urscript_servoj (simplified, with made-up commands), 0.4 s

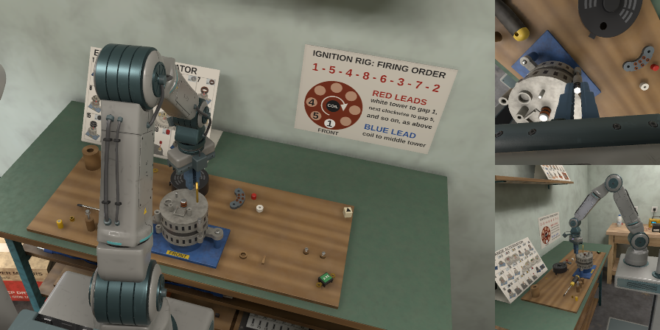R joints -13 21 -10 120 6 40 -56, 480 30 164, 0 0 -100, 82 -57 0, 9. Torso joints 589. Base. Camera -416 -314 1087, 73 17 -67, 26 -96 4
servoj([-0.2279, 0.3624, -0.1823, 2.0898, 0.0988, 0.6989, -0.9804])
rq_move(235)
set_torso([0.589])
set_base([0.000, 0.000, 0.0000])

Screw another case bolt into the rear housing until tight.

servoj([-0.3853, 0.3793, -0.3729, 2.0900, 0.2117, 0.7086, -0.1900])
rq_move(255)
set_base([0.000, 0.000, -0.0004])
